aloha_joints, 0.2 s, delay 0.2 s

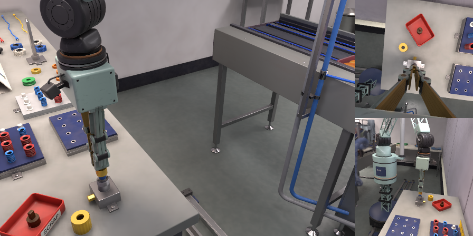R joints -42 43 101 0 37 -48, 614 532 124, 0 0 -100, 100 0 0, 7. Torso joints 223. Camera 37 687 601, 71 -45 -54, -54 -84 1
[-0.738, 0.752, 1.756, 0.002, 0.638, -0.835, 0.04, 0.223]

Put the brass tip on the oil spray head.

[-0.738, 0.768, 1.763, 0.003, 0.612, -0.838, 0.00, 0.223]
